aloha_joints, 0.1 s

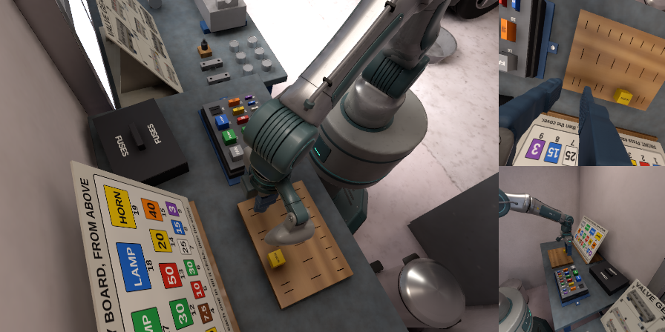R joints -32 21 98 0 61 24, 483 278 959, 0 -1 -100, -13 99 -1, 34. Torso joints 64. Camera 602 475 1524, -19 -45 -88, -96 26 7
[-0.554, 0.366, 1.709, -0.007, 1.069, 0.422, 0.37, 0.064]

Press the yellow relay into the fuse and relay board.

[-0.634, 0.417, 1.631, -0.002, 1.088, 0.499, 0.38, 0.064]
